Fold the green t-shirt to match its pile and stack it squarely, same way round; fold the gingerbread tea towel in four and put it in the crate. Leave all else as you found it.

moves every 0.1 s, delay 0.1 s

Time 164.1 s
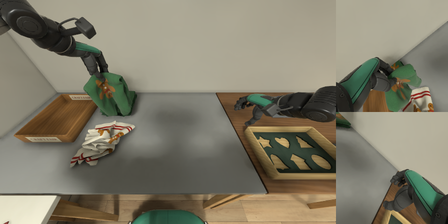C545 R579586330497598517482483597060t515509625i521584625m504585625r488585621l473583611e631529228 L437552345500600509494509401002t518457622i520439626m504441625r487446622l472445609e381526253 E500536

L477502503
L481502504501502500500
L485503504
L488503503500501500500
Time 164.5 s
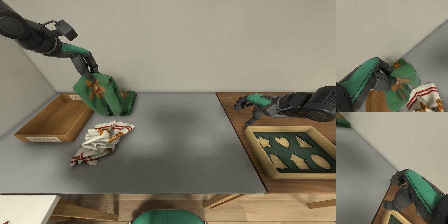C545 R579586330497598517482483597060t515509625i521584625m504585625r488585621l473583611e631529228 L428553346501600509490509401002t518457622i520439626m504441625r487446622l472445609e379528249 E500536

L492503504500501500500
L495504506
L496506507500501500500
L497507508
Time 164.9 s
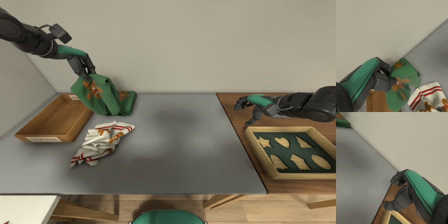C545 R579586330497598517482483597060t515509625i521584625m504585625r488585621l473583611e631529228 L424555349501600509489509401002t518457622i520439626m504441625r487446622l472445609e379528249 E500536

L497509509e501498504
L497509510
L497508510
L497509509500501500500
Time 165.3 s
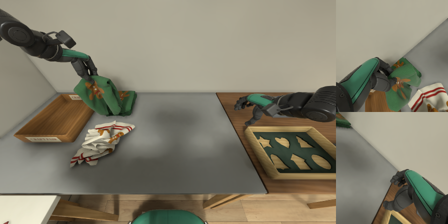C545 R579586330497598517482483597060t515509625i521584625m504585625r488585621l473583611e631529228 L423558352501600508488508401002t518457622i520439626m504441625r487446622l472445609e380528251 E500536

L498508508
L498507507
L499505505
L499503503
